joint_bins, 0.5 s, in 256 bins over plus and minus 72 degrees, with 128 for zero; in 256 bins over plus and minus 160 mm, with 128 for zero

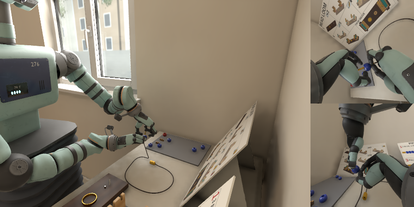R joints 38 0 -75 76 -39 -81 169, 457 158 895, 69 61 -38, 70 -45 55, 0, tips 15 31 90, 16 43 91, 5 38 52. L joints 32 27 -32 115 61 -138 96, 452 181 907, -12 21 -97, -99 -13 10, 14, tips 14 -21 90, 15 -57 91, 5 -38 56. Torso joints 290. Base. Camera 658 -462 1242, -24 93 -27, 97 24 0

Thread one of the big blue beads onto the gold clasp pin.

128 128 128 128 128 128 128 0 128 128 128 128 128 128 128 128 128 131 120 123 122 127 103 130 46 128 128 128 127 127 128 128 128 132 128 128 128 128
